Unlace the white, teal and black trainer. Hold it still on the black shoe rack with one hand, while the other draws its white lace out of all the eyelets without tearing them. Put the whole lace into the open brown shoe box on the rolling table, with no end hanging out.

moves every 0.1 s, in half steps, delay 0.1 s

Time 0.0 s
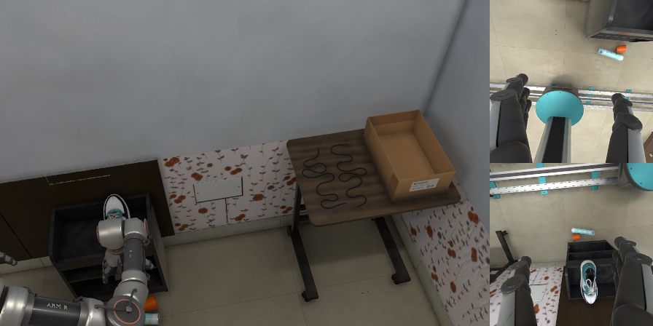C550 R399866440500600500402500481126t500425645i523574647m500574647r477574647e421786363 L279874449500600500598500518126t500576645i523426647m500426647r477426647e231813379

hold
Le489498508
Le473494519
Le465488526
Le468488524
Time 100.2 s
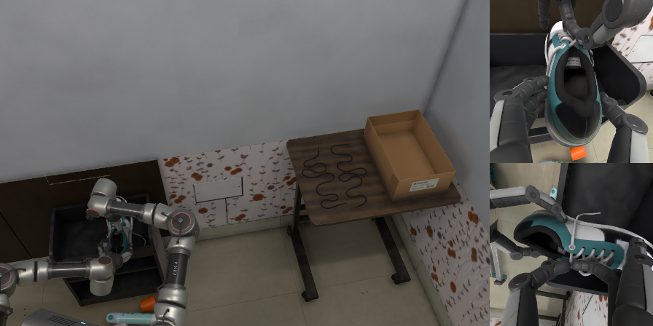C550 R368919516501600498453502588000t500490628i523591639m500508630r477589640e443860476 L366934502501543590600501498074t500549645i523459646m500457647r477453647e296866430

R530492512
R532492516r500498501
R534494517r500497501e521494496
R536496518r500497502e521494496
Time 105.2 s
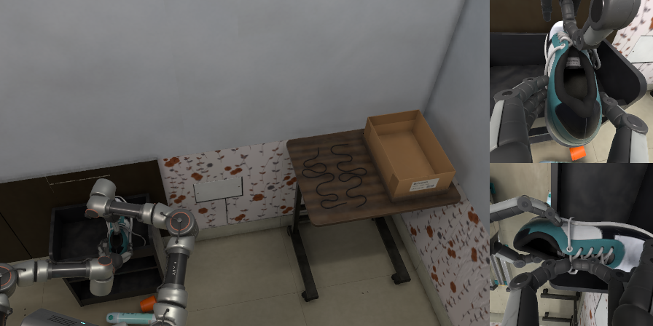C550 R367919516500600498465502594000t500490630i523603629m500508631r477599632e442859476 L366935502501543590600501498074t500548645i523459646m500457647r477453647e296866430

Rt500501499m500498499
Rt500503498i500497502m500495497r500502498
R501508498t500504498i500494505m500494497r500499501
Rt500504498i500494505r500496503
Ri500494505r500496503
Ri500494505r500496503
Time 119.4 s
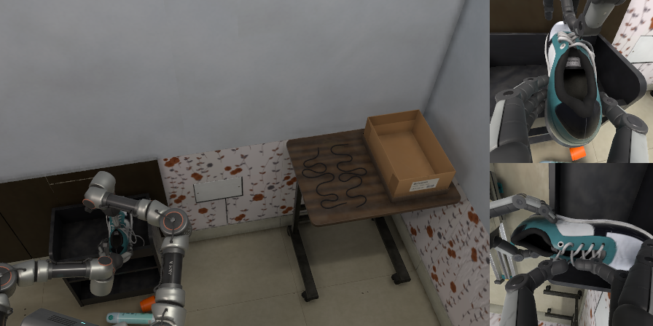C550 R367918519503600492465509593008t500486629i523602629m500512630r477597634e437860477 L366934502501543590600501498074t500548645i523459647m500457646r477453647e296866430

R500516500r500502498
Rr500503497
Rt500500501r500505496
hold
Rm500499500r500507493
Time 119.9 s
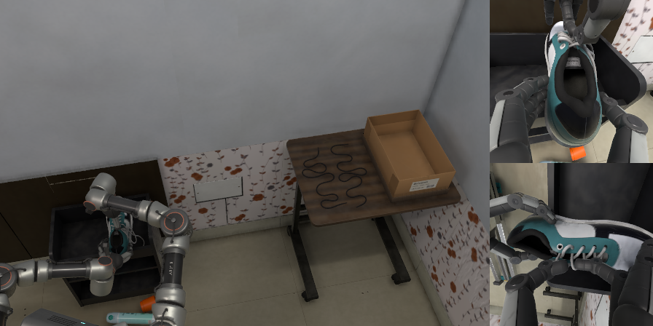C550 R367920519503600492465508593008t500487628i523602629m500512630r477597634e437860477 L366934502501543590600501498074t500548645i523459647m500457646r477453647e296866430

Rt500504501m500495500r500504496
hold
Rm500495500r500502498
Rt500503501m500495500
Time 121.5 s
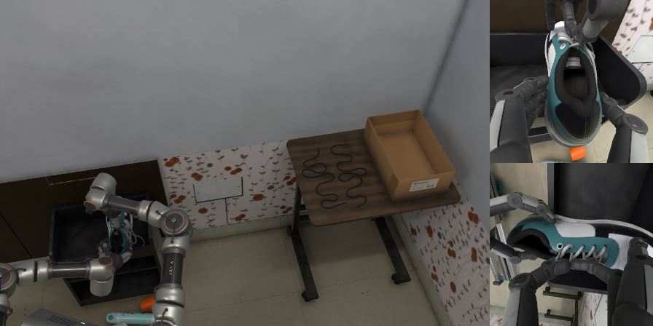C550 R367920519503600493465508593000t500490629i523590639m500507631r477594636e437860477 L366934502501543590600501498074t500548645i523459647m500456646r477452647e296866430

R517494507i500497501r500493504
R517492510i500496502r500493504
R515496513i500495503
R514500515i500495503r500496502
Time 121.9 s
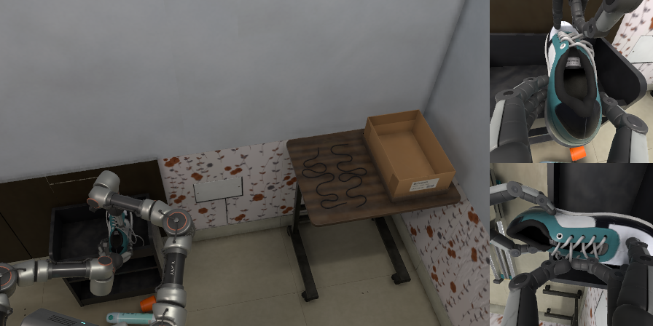C550 R371918521503600492465508593000t500490629i523587641m500507631r477585641e439860477 L366934502501542591600501498074t500548645i523459647m500456646r477452647e296866430

R512504516
R510504515
R507504508
hold
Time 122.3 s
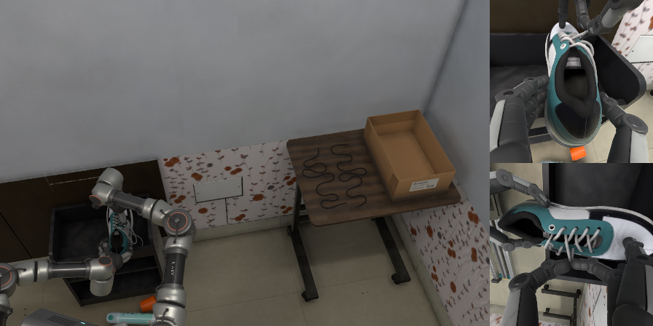C550 R373918524502600492465508593000t500490629i523583643m500507631r477583643e440860477 L366934502502543590600501498074t500548645i523459647m500457646r477453647e296866430

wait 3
Ri500500499m500495497
Rt500501499i500505497m500498498r500507496
Rt500498500i500514491m500503499r500513492
Rt500496500i500511493m500505499r500513491
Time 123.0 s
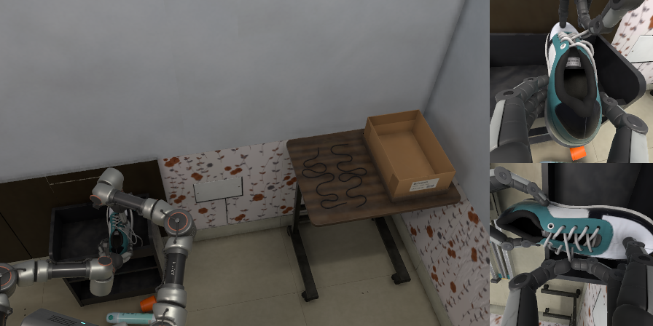C550 R373918524502600493465508593000t500490629i523584642m500507631r477584642e440860477 L366934502502543590600501498074t500548645i523459647m500457646r477453647e296866430

Rm500505500r500512491
Ri500510492r500509493
Ri500508494r500507495
hold
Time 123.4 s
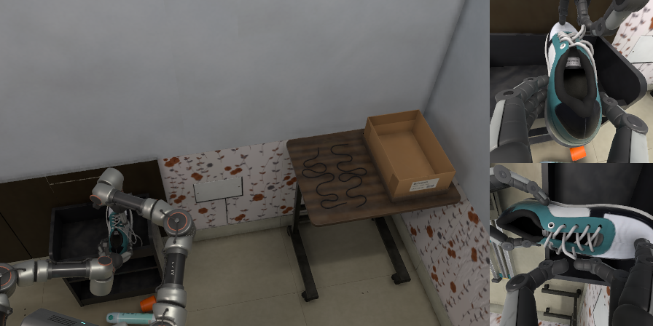C550 R373919524503600492465508593007t500487629i523596634m500512630r477599632e440861477 L366934502501542591600501498074t500548645i523459647m500457646r477453647e296866430

hold
hold
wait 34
R498484499500498500500
R491470495500496500500
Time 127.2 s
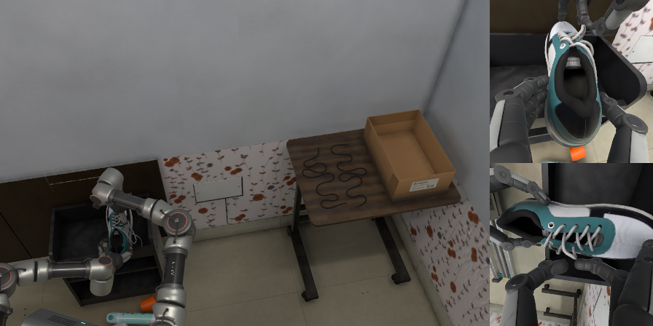C550 R373919524503600492465509593008t500486629i523603629m500512631r477603629e440861477 L366934502501542591600501498074t500548645i523459647m500456646r477452647e296866430

R478476485500496500500e485482498
R469492478500496500500e482486499
R472504480
R484514488
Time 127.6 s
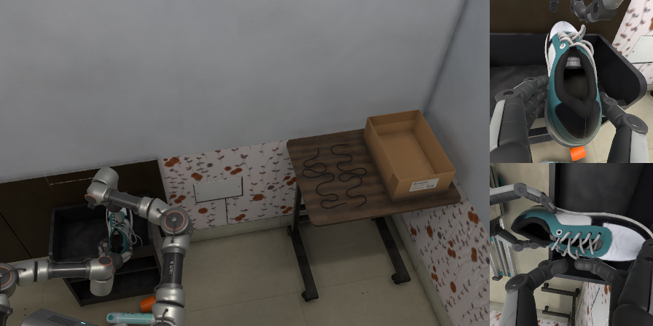C550 R369914521503600492462508592008t500486629i523603629m500512631r477603629e437857477 L366934502501542591600501498074t500548645i523459647m500456646r477452647e296866430

R492520493
R497520496
R501520498
R501520498
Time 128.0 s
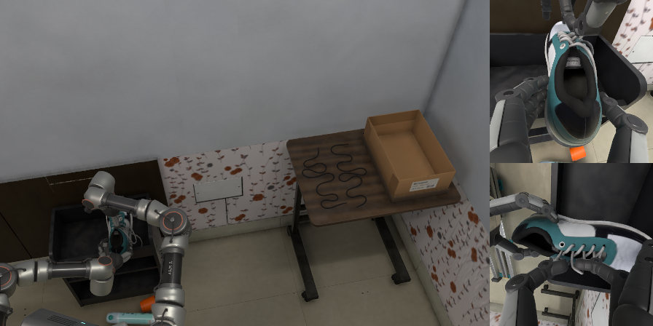C550 R366918519503600492462509592008t500486629i523603629m500512631r477603629e436859477 L366934502501542591600501498074t500548645i523459647m500456646r477452647e296866430

R500512500
R500506500
hold
Rt500499502
hold
Rm500499500 Li500513498m500515498
Rt500504501m500495500
hold
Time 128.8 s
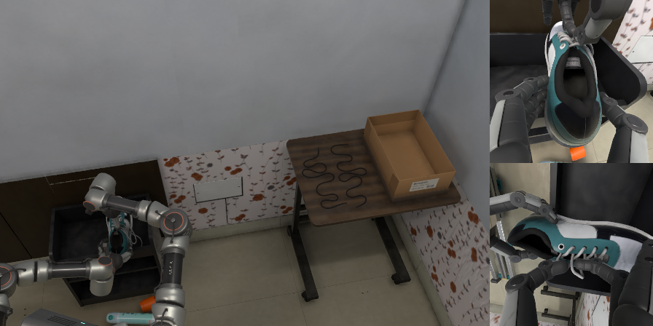C550 R367920519503600492462508592008t500487628i523603629m500512631r477603629e437860477 L366934502501542591600501498074t500548645i523459647m500456646r477452647e296866430

Rm500495500
Rt500503501m500495500
Rt500503501
Rt500499500m500498499
Rt500502499i500498501m500495497r500498501
Rt500503498i500495504m500493496r500495505
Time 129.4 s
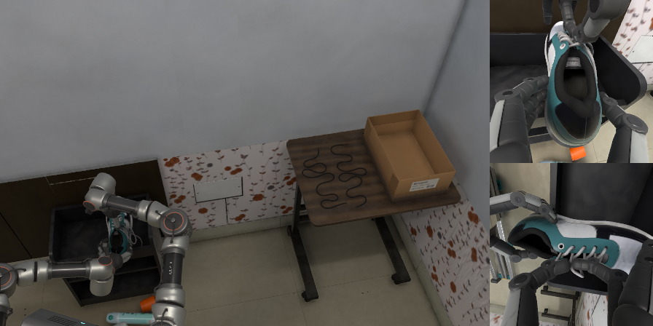C550 R367919519503600492462508592001t500490629i523603629m500508631r477603629e437860477 L366934502501543590600501498074t500548645i523459647m500457646r477452647e296866430

Ri500494505r500494505
Ri500494505r500494505
Ri500494505r500494505
Ri500494505r500494505
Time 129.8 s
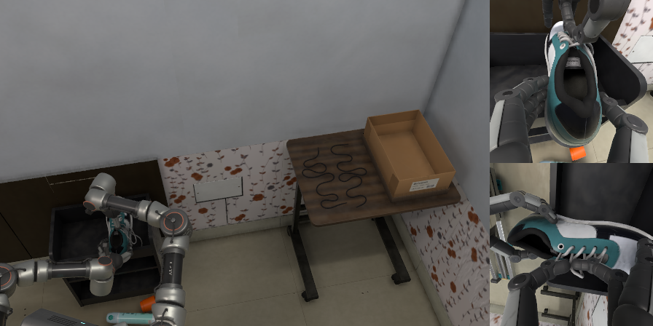C550 R367920519503600492462508592001t500489628i523597634m500508631r477598633e437860477 L366934502501543590600501498074t500548645i523459647m500457646r477452647e296866430

Ri500493505r500494505
Ri500496503r500495504
R509500500i500499501
R518494501
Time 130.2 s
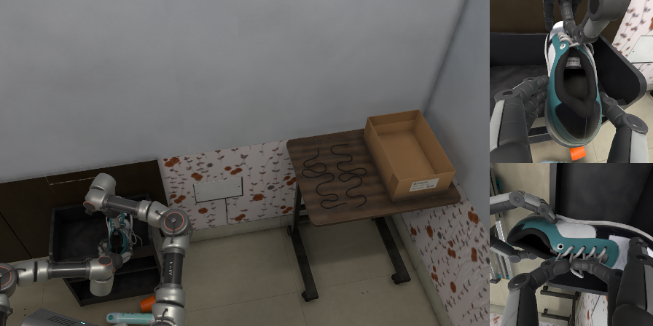C550 R367920519503600493462508592001t500489628i523590639m500508631r477595635e437860477 L366935502501543590600501498074t500548645i523459647m500457646r477452647e296866430

R521490500
R521488503
R521490507
R519494511
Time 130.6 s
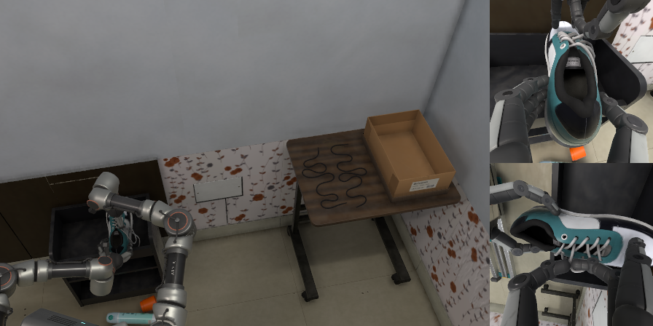C550 R371918519503600492462508592001t500489629i523590639m500508631r477591638e441859477 L366934502501543590600501498074t500548645i523459647m500457646r477453647e296866430

R518498517i500501499
R518502521
R518506521
R516506520
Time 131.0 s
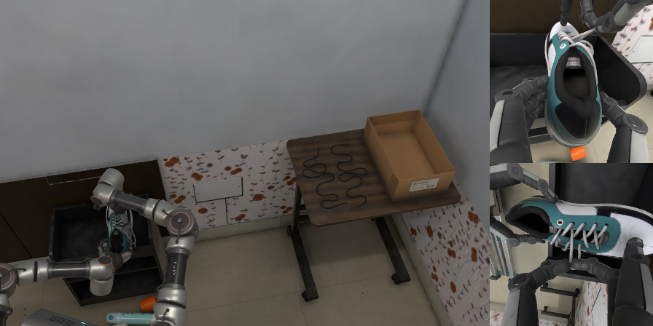C550 R375917523503600492462509592001t500489629i523589640m500508631r477591638e442860477 L366934502501543590600501498074t500548645i523459647m500457646r477453647e296866430

R511502513
hold
hold
hold
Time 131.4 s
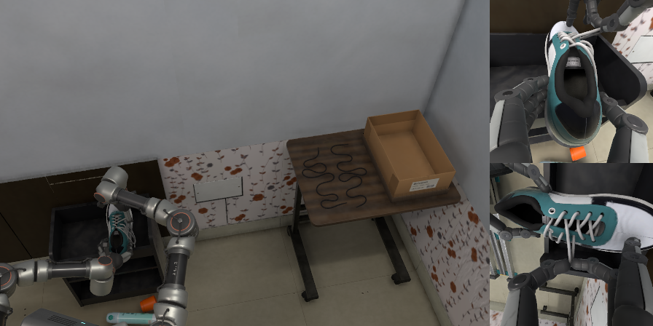C550 R377918526503600492462509592001t500489629i523587641m500508631r477591638e442860477 L366934502501543590600501498074t500548645i523459647m500457646r477453647e296866430

hold
Ri500503498
Rt500501499i500507495m500497497r500503497
Rt500499500i500513490m500501499r500504497
Rt500497500i500511491m500504499r500511491
Rm500504500
Ri500506495
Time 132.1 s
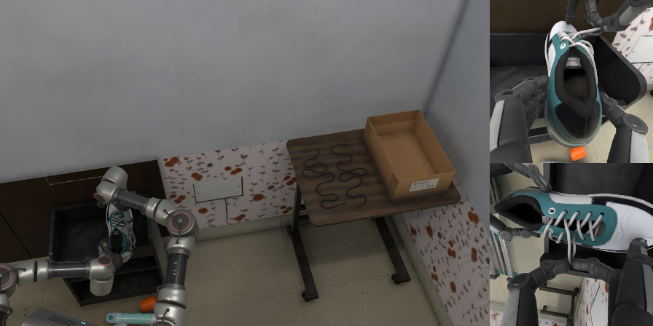C550 R377918525503600492462508592003t500489629i523594636m500509630r477594637e442860477 L366934502501543590600501498074t500548645i523459647m500457646r477453647e296866430

Ri500504497
Rr500503497
Ri500504497
Ri500504496
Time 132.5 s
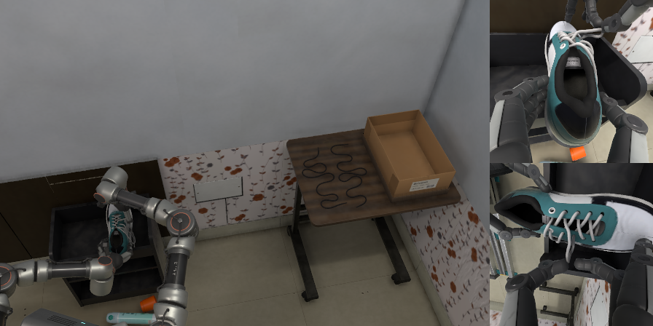C550 R377918525503600492462508592008t500487628i523597634m500512631r477601631e442860477 L366934502501543590600501498074t500548645i523459647m500457646r477453647e296866430

Ri500504496r500503497
hold
Ri500502498
R497494501500490500500
R496488500500478500500i500505496e495486497
R495484497500472500500e491486500
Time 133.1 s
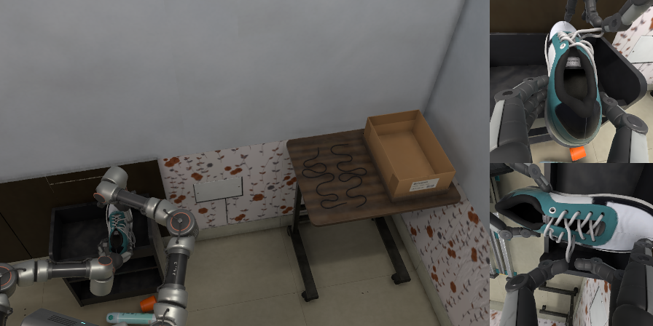C550 R377917526503600492459509591008t500487628i523597634m500512631r477600632e442860477 L366934502501543590600501498074t500548645i523459647m500457646r477453647e296866430

R493482496499470502500
R485486494499474502500
R475494491500482500500i500502498
R465502485
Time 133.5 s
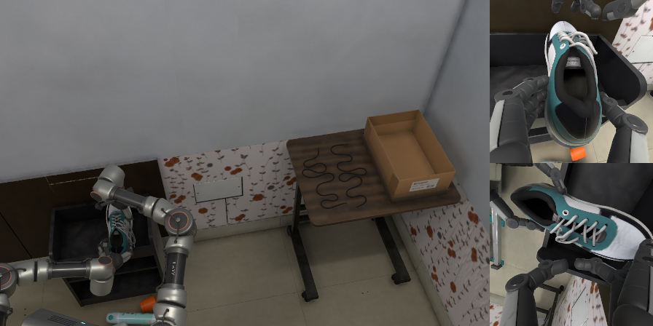C550 R375914525504600493441508580008t500487628i523601631m500512631r477600632e440858476 L366934502501543590600501498074t500548645i523459647m500457646r477453647e296866430

R460510482500498500500
R467512486i500502498
R482514492i500503497
R495516497
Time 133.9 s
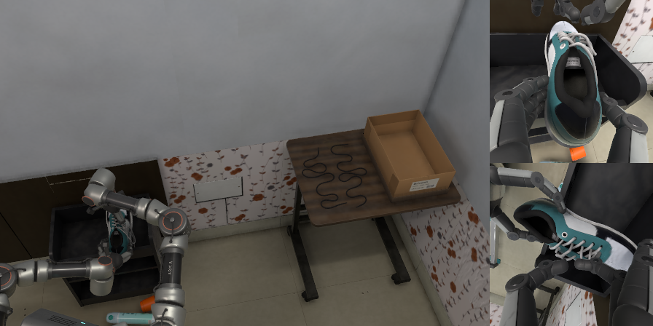C550 R367915521505600493438508578008t500487628i523600631m500512631r477600632e435859477 L366934502501543590600501498074t500548645i523459647m500457646r477453647e296866430

R499520497
R501520498
R501520498
R501512498
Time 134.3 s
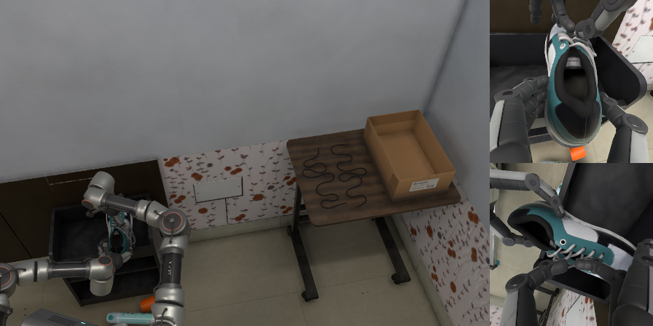C550 R366919521505600493438508578008t500487628i523601631m500512631r477600632e435861477 L366934502501543590600501498074t500548645i523459647m500457646r477453647e296866430

R500510500t500499502
hold
Rt500498504
hold
Rt500497504i500502498m500499500r500503497
Rt500502503m500495500
Rt500502502
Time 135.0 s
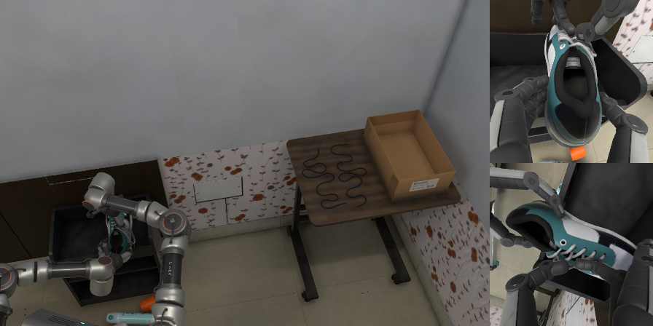C550 R366920520504600493438508578007t500487627i523600631m500512631r477600632e436862477 L366934502501543590600500499074t500548645i523459647m500456646r477452647e296866430

Rt500498502m500495500
Rm500495500r500503497
Rm500495500
Rm500495500
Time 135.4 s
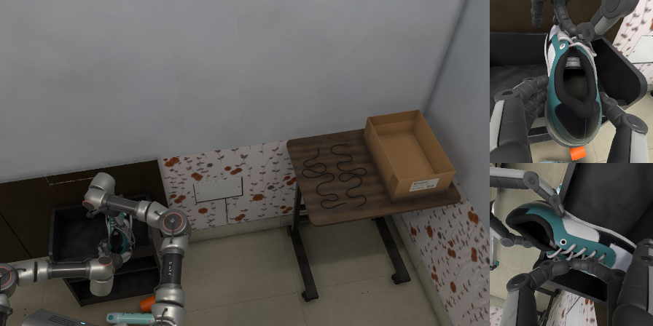C550 R367920520504600493438508578000t500488627i523600632m500506631r477600632e436862477 L366935502501543590600500499074t500548645i523459647m500456646r477452647e296866430

Rt500498502m500499499
Rt500501501i500501499m500497497r500502498
Rt500502501i500498502m500496497r500498501
Ri500495504r500496503
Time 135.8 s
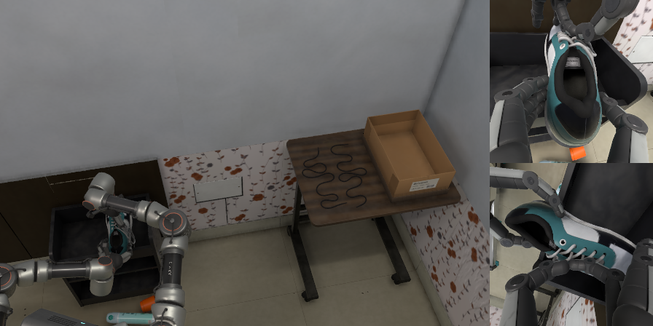C550 R366920520504600493438508578000t500488626i523599632m500503630r477598633e436862477 L366935502501543590600500499074t500548645i523459647m500456646r477452647e296866430

Ri500495504r500496503
R504504500i500495504r500497503
R512498502i500496503r500497502
R519492504t500501501m500497499r500497502
